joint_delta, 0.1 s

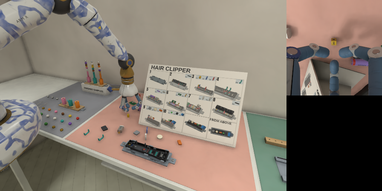R joints 19 56 -9 88 13 37 -29, 532 -221 46, 0 0 -100, 100 -9 0, 21, tips 0 -19 133, 16 9 133, -16 9 133. Torso joints 578. Base. Camera -67 -596 467, 81 40 -44, 43 -90 -2

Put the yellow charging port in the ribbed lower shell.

R502509502497500493498499t500500500i500500500m500500500 B500500500
